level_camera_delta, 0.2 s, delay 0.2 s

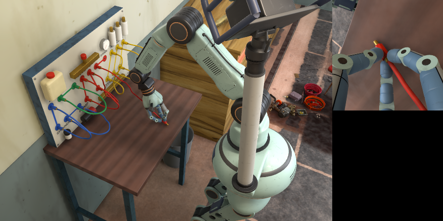R -17 1079 1056, 35 92 -18, -81 40 42, 7, tips 0 -15 147, 9 3 145, -9 3 145. Base. Camera 1948, 0 70 72, 100 -1 0

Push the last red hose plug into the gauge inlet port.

R500486500500500500493t500500499i487496493m513496492 B500500500
